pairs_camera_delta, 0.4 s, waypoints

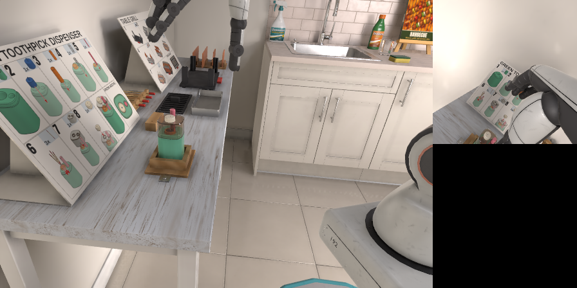R -38 -186 561, -35 89 29, -91 -25 -32, 136, tips 21 -16 175, 30 149 177, 5 149 177, -18 150 173, -39 143 148. Camera 1208, 6 -88 -48

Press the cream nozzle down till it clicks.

done
